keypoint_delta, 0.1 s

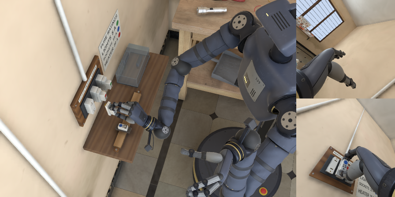R -194 1266 714, -94 7 33, -7 -100 3, 37, tips 15 20 124, 23 72 126, 6 72 125, -10 42 56, -22 42 51. L 67 886 316, -99 -13 -6, -8 21 97, 96, tips 15 12 123, 21 -106 124, 4 -106 125, -13 -107 122, -28 -104 102. Base. Camera 1480, -4 85 52, 100 4 0

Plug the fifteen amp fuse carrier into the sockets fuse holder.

R476502490496468503503497500t505544481i498476492m499478491r500500500l500500500 L500500500500500501500500501 B500500500
